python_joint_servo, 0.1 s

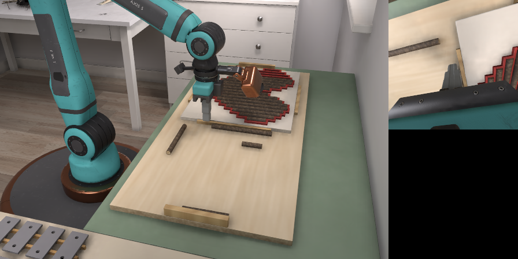R joints 26 -11 128 0 63 -6, 455 -195 53, 0 0 -100, 35 94 0, 0. Camera 372 -1155 603, 4 85 -52, 100 -6 -2
arm.servo_j([0.462, -0.199, 2.232, 0.004, 1.106, -0.104])
arm.gripper.move(0.000)

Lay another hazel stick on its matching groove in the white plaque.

arm.servo_j([0.461, -0.195, 2.240, 0.004, 1.094, -0.104])
